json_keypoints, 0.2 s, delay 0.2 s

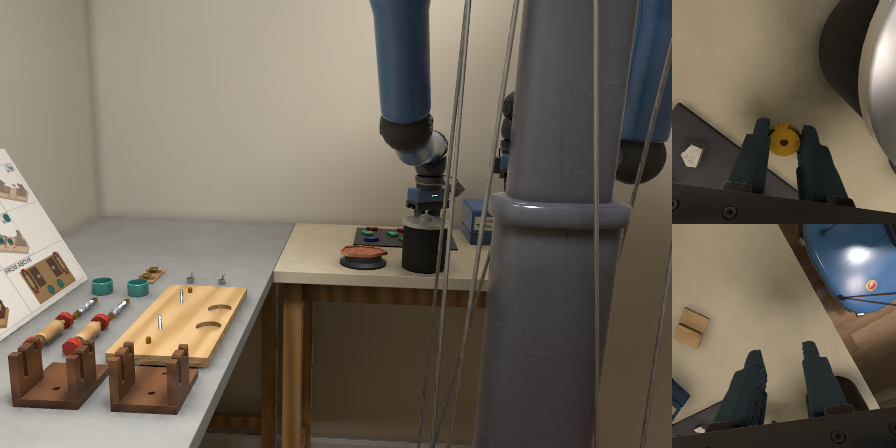R 390 -102 147, 0 0 -100, -90 43 0, 34. L 516 61 47, 0 0 -100, -45 89 0, 27. Base. Camera -934 331 409, 97 -3 -22, -3 -100 3
{"right": {"points": [389.5, -102.3, 267.3, 413.9, -113.8, 147.3, 365.4, -90.4, 147.2]}, "left": {"points": [516.3, 60.5, 167.4, 505.6, 81.6, 47.4, 526.9, 39.8, 47.4]}, "base": [0.0, 0.0, 0.000]}

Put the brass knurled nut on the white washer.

{"right": {"points": [389.4, -102.3, 267.3, 413.9, -113.8, 147.4, 365.4, -90.5, 147.3]}, "left": {"points": [514.0, 61.0, 217.2, 507.0, 68.3, 97.2, 521.3, 53.9, 97.3]}, "base": [0.0, 0.1, 0.000]}
